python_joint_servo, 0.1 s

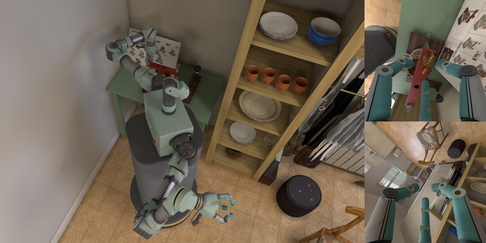R joints 97 140 -26 120 155 -115 -48, 84 -539 622, 79 -27 -56, 26 96 -11, 30, tips 0 -23 147, 20 11 147, -20 11 147. L joints 85 124 -89 106 -121 105 47, 118 653 276, 0 0 -100, -14 99 0, 55, tips 0 36 147, 31 -18 146, -31 -18 147. Torso joints 447. Base. Camera -256 -749 1713, 23 50 -84, 94 -34 6
right.servo_j([1.689, 2.437, -0.457, 2.095, 2.711, -2.000, -0.834])
right.gripper.move(0.030)
right.move_thumb(0.000, -0.023, 0.147)
right.move_index(0.020, 0.011, 0.147)
right.move_middle(-0.020, 0.011, 0.147)
left.servo_j([1.491, 2.158, -1.549, 1.844, -2.116, 1.829, 0.823])
left.gripper.move(0.055)
left.move_thumb(0.000, 0.036, 0.147)
left.move_index(0.031, -0.018, 0.146)
left.move_middle(-0.031, -0.018, 0.147)
torso.move(0.447)
base.move(0.000, 0.000, 0.000)

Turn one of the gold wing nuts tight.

right.move_index(0.020, 0.012, 0.147)
right.move_middle(-0.020, 0.012, 0.147)
left.servo_j([1.485, 2.153, -1.537, 1.953, -2.118, 1.832, 0.858])
left.gripper.move(0.056)
left.move_thumb(0.000, 0.036, 0.146)
left.move_index(0.031, -0.018, 0.147)
left.move_middle(-0.031, -0.018, 0.146)
